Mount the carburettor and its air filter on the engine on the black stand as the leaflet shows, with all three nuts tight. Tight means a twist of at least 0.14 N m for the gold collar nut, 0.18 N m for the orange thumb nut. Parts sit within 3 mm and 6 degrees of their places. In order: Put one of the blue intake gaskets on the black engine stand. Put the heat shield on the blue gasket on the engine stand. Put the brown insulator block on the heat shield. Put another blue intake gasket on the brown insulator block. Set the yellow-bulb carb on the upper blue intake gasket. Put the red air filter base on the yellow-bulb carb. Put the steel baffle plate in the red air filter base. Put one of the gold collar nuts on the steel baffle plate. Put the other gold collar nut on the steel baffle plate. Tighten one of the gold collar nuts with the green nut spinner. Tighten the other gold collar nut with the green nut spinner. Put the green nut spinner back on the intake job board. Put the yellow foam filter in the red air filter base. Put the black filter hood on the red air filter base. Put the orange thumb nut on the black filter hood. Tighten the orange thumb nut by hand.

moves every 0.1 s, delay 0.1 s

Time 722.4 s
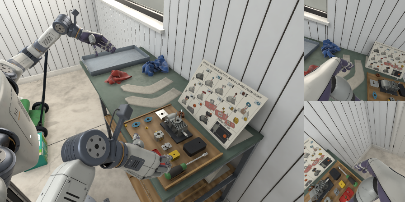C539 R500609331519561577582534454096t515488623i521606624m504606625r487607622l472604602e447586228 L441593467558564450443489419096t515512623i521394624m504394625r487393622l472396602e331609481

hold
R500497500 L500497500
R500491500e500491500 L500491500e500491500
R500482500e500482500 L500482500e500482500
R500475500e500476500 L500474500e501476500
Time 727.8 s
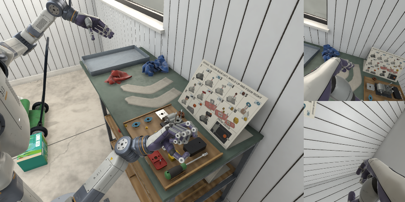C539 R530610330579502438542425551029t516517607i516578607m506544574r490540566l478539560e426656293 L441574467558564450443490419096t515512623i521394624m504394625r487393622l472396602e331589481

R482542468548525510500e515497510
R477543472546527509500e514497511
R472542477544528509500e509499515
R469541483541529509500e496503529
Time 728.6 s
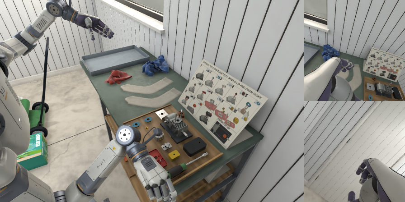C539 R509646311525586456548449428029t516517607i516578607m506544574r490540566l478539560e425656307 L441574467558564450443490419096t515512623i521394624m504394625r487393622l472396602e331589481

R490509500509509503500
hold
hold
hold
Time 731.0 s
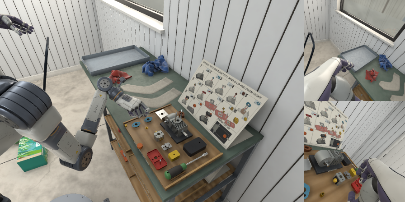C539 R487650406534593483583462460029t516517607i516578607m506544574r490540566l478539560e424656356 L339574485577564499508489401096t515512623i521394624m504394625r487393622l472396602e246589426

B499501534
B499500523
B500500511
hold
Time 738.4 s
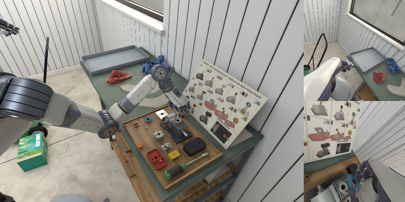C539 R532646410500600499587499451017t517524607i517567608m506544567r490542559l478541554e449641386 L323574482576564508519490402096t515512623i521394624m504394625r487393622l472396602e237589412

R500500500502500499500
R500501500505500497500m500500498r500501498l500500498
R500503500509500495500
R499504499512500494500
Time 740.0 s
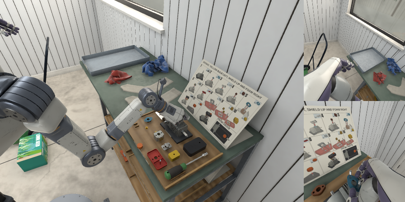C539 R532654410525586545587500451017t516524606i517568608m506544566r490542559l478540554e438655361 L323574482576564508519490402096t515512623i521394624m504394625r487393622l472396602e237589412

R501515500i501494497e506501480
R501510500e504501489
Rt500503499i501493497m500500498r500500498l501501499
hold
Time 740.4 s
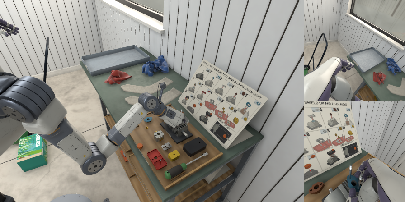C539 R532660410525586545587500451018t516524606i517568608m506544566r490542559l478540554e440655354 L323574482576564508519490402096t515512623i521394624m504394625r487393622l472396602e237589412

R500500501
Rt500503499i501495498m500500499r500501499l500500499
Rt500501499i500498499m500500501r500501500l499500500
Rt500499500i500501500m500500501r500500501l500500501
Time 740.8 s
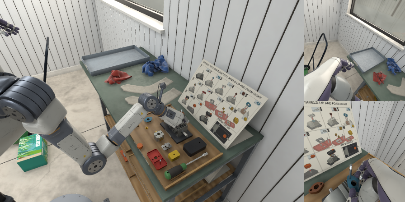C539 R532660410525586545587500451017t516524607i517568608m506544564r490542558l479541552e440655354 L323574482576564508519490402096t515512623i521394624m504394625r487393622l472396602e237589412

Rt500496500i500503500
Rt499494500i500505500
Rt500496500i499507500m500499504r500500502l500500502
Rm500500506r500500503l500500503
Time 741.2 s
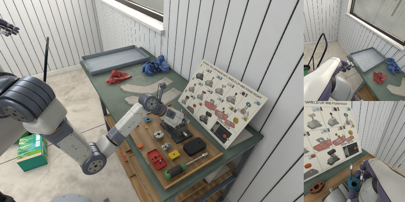C539 R532660411525586545587500451024t516519607i517572608m506544565r490542559l478541553e440655354 L323574482576564508519489402096t515512623i521394624m504394625r487393622l472396602e237589412

Rm500500506r500498505l501498505
R500498500m500500505l501498503
R500489500r500498503l501499503e509498497
R500476500r500500502e515496499
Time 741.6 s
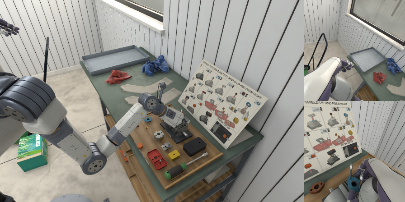C539 R532660411525586545587501451026t516518607i516576608m506544573r490541564l479539558e440655354 L323574482576564508519490402096t515512623i521394624m504394625r487393622l472396602e237589412

R500462499m500500501r500500502l500500501e519493505
R500455500e520491513
R500459500
R500469500
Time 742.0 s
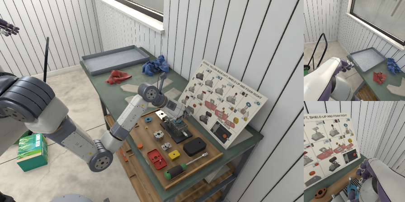C539 R532645410525586545587500451026t516518607i516576608m506544574r490540566l479539559e446653355 L323574482576564508519490402096t515512623i521394624m504394625r487393622l472396602e237589412

R500483500
hold
hold
hold
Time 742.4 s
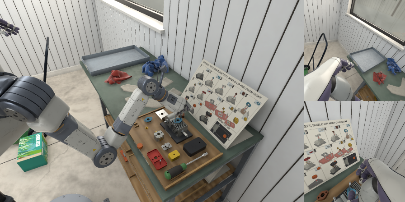C539 R532639410525586545587500451026t516518607i516576608m506544574r490540566l479539559e450651358 L323574482576564508519490402096t515512623i521394624m504394625r487393622l472396602e237589412

Rt500499501i500501502m500500501
Rt501495508i500507510m500501512
Rt501486515i502518516m499514535
Rt501477515i505524513m499537546
Rt498476507i507519505m501557535
Rt499485501m501546515
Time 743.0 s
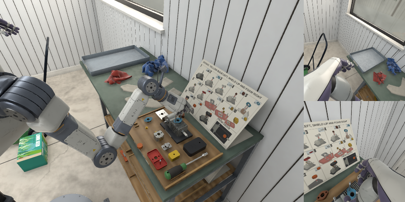C539 R532639410525586545587500451058t517504622i518596625m505558611r490540566l479539559e450651358 L323574482576564508519490402096t515512623i521394624m504394625r487393622l472396602e237589412

Rt498493499i503503499m501527501
hold
hold
Rm500501500
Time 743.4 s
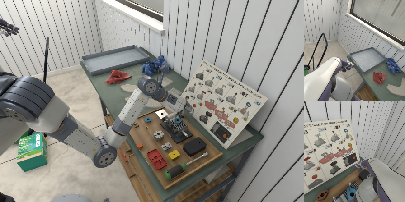C539 R532639410525586545587500451096t515488623i523605624m506605625r490540566l479539559e450651358 L323574482576564508519490402096t515512623i521394624m504394625r487393622l472396602e237589412

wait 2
R500491501497502501500t500511501i500484501m500487500
R500484502494505501500
R496484509491508501500t500514500i500487500m500488500
R491492516490510502500t500512500i500487500m500488500
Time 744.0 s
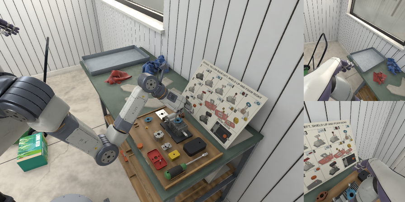C539 R532636411526587541586499449082t515497624i523592625m506596625r490540566l479539559e452649361 L323574482576564508519490402096t515512623i521394624m504394625r487393622l472396602e237589412

R487502524489511503500t500514500i500487500m500488500e498490535
R484509528488512503500t500514500i500487500m500488500e484491544
R481514531488511503500t500512500i500488500m500488500e477491546
R481514531488511502500t500510500i500489500m500488500
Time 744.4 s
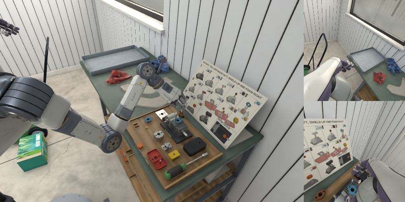C539 R528636418527593524578494437051t515513624i524577625m506582625r490540566l479539559e452646374 L323574482576564508519490402096t515512623i521394624m504394625r487393622l472396602e237589412

R483515529489510502500t500509500i500489500m500488500
R485516527489510502500t500509500i500495500m500488500
R486517525490510502500t500510500i500495500m500495500
R486517524490510502500t500505500i500496500m500495500
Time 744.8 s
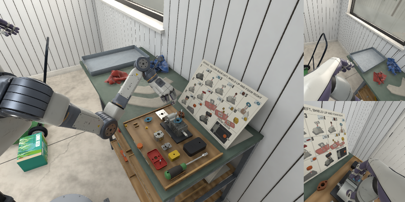C539 R522641427527596508569486429028t515524624i524565625m506568625r490540566l479539559e447641387 L323574482576564508519489402096t515512623i521394624m504394625r487393622l472396602e237589412

R488519520491509502500t500504500i500497500
R492522515491508502500t500502499m500498499
R495525509492507502500t501513496i499494498m500494497r500500498l500500498
R497525507493507502500t500504499i500498499m500498499r499500500l501500500
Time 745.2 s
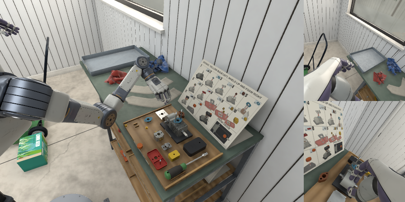C539 R517648435525597491560478423015t515531624i524561625m506562625r490540566l479539559e446636395 L323574482576564508519489402096t515512623i521394624m504394625r487393622l472396602e237589412

R499524505494507502500t501509498i499495499m500495499r500500498l500500499
R500524503494506502500t501513495i499494498m500494498r500500497l500500497
R500521502495505502500t500494502i501503501m500503502r500500501l500500501
R500517501496504501500i501506502
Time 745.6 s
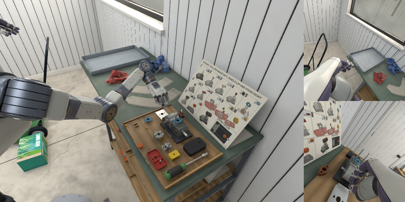C539 R516659438520595478552471420000t516543621i523555624m506555623r490540564l479539558e446631400 L323574482576564508519490402096t515512623i521394624m504394625r487393622l472396602e237589412

R500512501497503501500r500500502l500500502
R500510500498502500500r500500501l500500501
R500508501498502500500
R500506501
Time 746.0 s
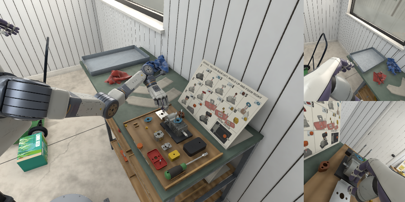C539 R515665438518595473549467419012t515533624i524560626m506561626r490540566l478539559e448628402 L323574482576564508519490402096t515512623i521394624m504394625r487393622l472396602e237589412

R500504501499501501500
R500504499
hold
hold
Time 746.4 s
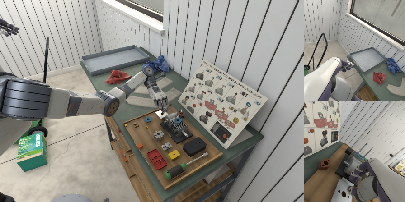C539 R515667438517594471548466419013t515533624i524560626m506561626r490540566l478539560e449626404 L323574482576564508519489402096t515512623i521394624m504394625r487393622l472396602e237589412

hold
R500504501
R500508501499500499500
R500511501
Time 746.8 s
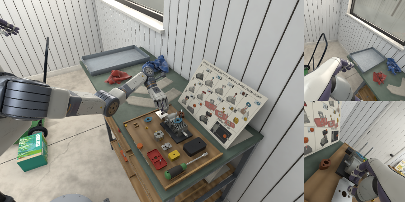C539 R515668438517594471548466419013t515533624i524560626m506561626r490540566l478539560e449626404 L323574482576564508519490402096t515512623i521394624m504394625r487393622l472396602e237589412

R500511501
R500509501
R500507500
R499504503
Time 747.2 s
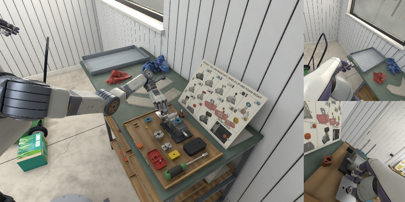C539 R515672438518594470548465419013t515533624i524560626m506561626r490540566l478539560e449625404 L323574482576564508519490402096t515512623i521394624m504394625r487393622l472396602e237589412

R497502505
R496501507
R495500508t499498501
R497498506
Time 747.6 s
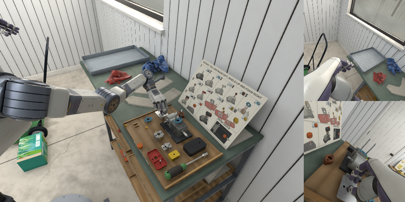C539 R515672440518594470548465419011t516535624i524560626m506561626r490540566l478539560e449623406 L323574482576564508519490402096t515512623i521394624m504394625r487393622l472396602e237589412

R499495502501500501500t499497501
R503493496503500502500
R506493490505500503500t500499500
R508496485509500506500t500501500
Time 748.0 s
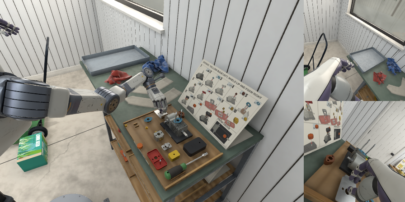C539 R514670440516595473548468418014t515532625i524560626m506561626r490540566l478539560e449623406 L323574482576564508519489402096t515512623i521394624m504394625r487393622l472396602e237589412

R509498484512500507500
R507503488510500505500
R503506495504500502500
R501507500
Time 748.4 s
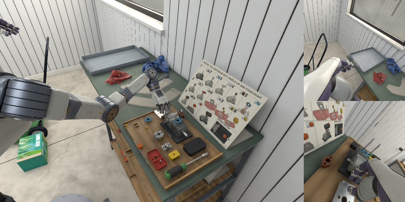C539 R517670436509598485550483415012t515533625i524560626m506561626r490540566l478539560e448631400 L323574482576564508519490402096t515512623i521394624m504394625r487393622l472396602e237589412

R500506501
R500504500
R500502499
Rm501501500
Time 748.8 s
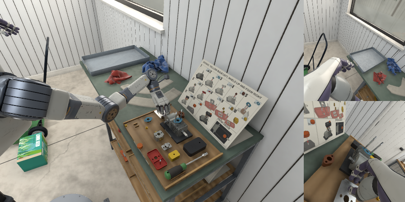C539 R517672436509598485550482415012t515533625i524560626m506560625r490540566l478539560e448631399 L323574482576564508519489402096t515512623i521394624m504394625r487393622l472396602e237589412

Rt500506500i500494500m500495500
hold
Rt500507500i500494500m500495500
Rt500506500i500494500m500495500
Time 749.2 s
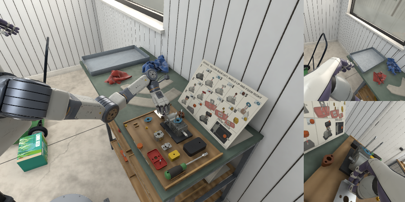C539 R517672436509598485550482415002t515538625i524555626m506556625r490540566l478539560e448631399 L323574482576564508519489402096t515512623i521394624m504394625r487393622l472396602e237589412

Rt500504498i500497499m500498499
Rt501510496i499495497m500496497r500500498l501500498
Rt502516493i498493496m499494496r500500497
Rt502519493i498493496m499493496r500500497l501500497
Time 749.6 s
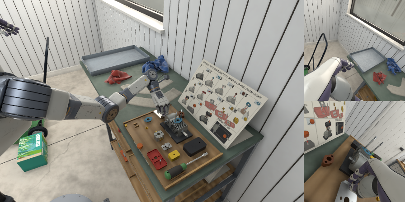C539 R517672436509598485550482415000t515541624i524552626m506554625r490540565l479539559e448631399 L323574482576564508519490402096t515512623i521394624m504394625r487393622l472396602e237589412

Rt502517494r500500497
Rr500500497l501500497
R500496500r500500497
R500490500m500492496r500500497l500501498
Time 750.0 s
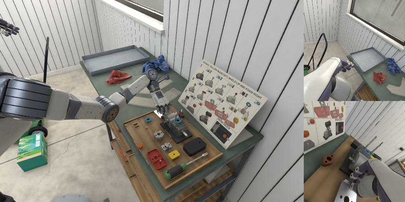C539 R517672436509598485550482415000t515542624i524553625m506554625r490540562l479539556e448631399 L323574482576564508519490402096t515512623i521394624m504394625r487393622l472396602e237589412

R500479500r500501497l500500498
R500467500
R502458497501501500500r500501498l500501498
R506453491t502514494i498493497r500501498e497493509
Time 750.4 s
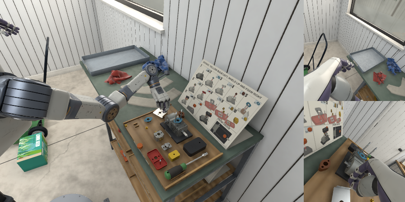C539 R517663436509598485550482415000t515545623i524552625m506552624r490541558l479539553e448631400 L323574482576564508519489402096t515512623i521394624m504394625r487393622l472396602e237589412

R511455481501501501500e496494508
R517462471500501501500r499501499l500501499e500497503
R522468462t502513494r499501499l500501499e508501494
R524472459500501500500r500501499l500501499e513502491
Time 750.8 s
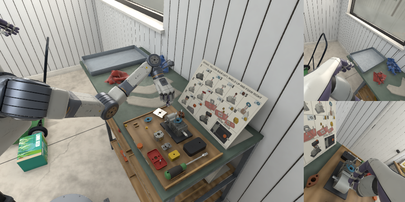C539 R522646427508599486549484414000t515546623i523552625m506552624r490542557l478541551e448629402 L323574482576564508519489402096t515512623i521394624m504394625r487393622l472396602e237589412

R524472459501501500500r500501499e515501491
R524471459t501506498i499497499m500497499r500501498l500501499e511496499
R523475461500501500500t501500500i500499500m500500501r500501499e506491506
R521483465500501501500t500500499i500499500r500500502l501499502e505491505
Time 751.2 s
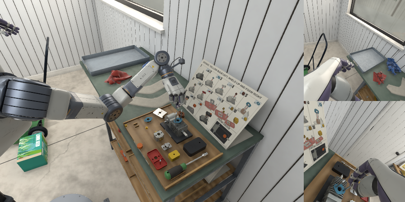C539 R531635411508599488548485414000t515545623i523552625m506552624r490543555l478542550e452629399 L323574482576564508519490402096t515512623i521394624m504394625r487393622l472396602e237589412

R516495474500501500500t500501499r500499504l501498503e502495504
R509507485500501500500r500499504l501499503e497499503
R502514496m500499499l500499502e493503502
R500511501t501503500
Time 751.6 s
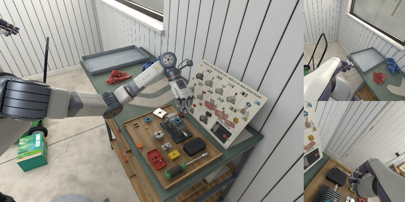C539 R537634402506599488547486413000t515543623i524552625m506553625r490542559l479541553e453626401 L323574482576564508519490402096t515512623i521394624m504394625r487393622l472396602e237589412

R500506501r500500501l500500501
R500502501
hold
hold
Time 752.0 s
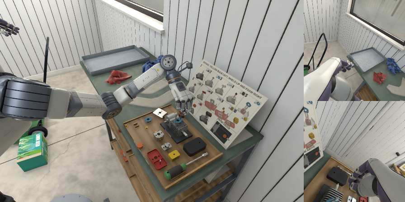C539 R537636402507599488547486413000t515543624i524552625m506553625r490542560l478540554e452627401 L323574482576564508519489402096t515512623i521394624m504394625r487393622l472396602e237589412

hold
R496495506500498500500
R492493514500496500500t500499499i500501499m500501500r500499502l501500501
R484497528500493499500t500494500i500505500m500505500r500500502l500500502
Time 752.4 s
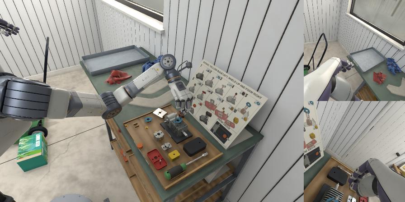C539 R536636403507599488548486413000t515544624i524552625m506553625r490542560l478540555e452627401 L323574482576564508519490402096t515512623i521394624m504394625r487393622l472396602e237589413

R478505539499492499500t500490501i500508500m500507501r500501503l500500503
R474510547499491499500t500491501m500506501r500500503
R474513549499491500500l500500502
R475518548500490500500
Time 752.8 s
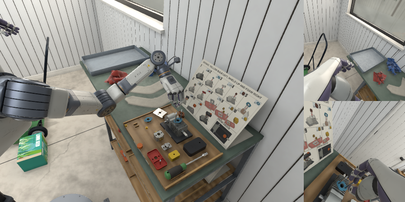C539 R527637419509599487557484420011t515534624i524560625m506560625r490542564l478540558e445627405 L323574482576564508519489402096t515512623i521394624m504394625r487393622l472396602e237589413

R476524544500490500500r500499501l500499501
R481535534500490499500
R487545524499490499500r500499501
R494552512499491500500l501499501
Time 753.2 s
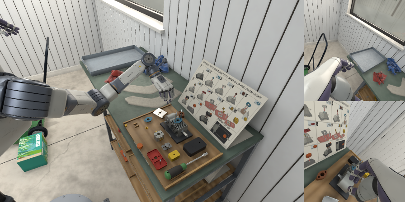C539 R520646434511599488566484427012t515533624i524560625m506560625r490541565l478540559e436628407 L323574482576564508519489402096t515512623i521394624m504394625r487393622l472396602e237589413

R498551505500492500500
R500541500500494500500
R500528499
R500515500501498500500
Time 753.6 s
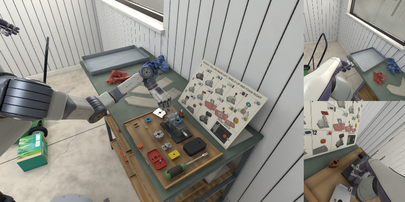C539 R518666437513598488574483435012t515533624i524560625m506560625r490540566l479539560e433634402 L323574482576564508519490402096t515512623i521394624m504394625r487393622l472396602e237589413

R500508500
R500503500
hold
hold
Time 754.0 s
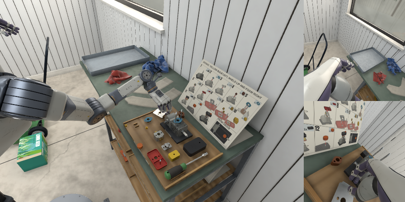C539 R518669437513599489575483436012t515533624i524560625m506560625r490540566l479539560e433635401 L323574482576564508519490402096t515512623i521394624m504394625r487393622l472396602e237589412

hold
R500504500499500499500
R499507501499499499500
R500509500
R500508500
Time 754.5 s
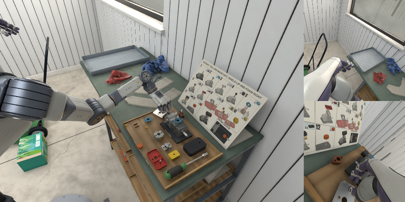C539 R518671437514598488575482437012t515533624i524560625m506560625r490540566l479539560e433636400 L323574482576564508519489402096t515512623i521394624m504394625r487393622l472396602e237589412

hold
hold
R500501500
Rt500505500i500496500m500495500
hold
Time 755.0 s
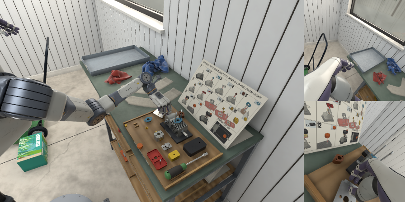C539 R518673437514598489575482437012t515533624i524560625m506560625r490540566l479539560e433636400 L323574482576564508519490402096t515512623i521394624m504394625r487393622l472396602e237589412

Rt500505500i500495500m500494500
Rt500504500i500495500m500494500
Rt500504500i500495500m500499499
Rt500504500i500495500
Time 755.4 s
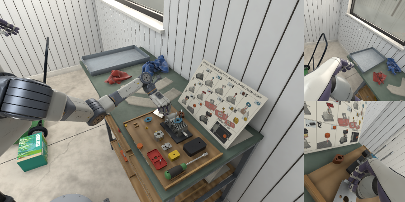C539 R518673437514598488575482437000t515539625i524554626m507553626r490540566l479539560e433636400 L323574482576564508519490402096t515512623i521394624m504394625r487393622l472396602e237589412

Rt500506498i499498499m499496498l500500499
Rt501511495i498495497m499492497r500500497l500500498
Rt502516493i497493496m499489496l501500497
Rm500491496r500500497
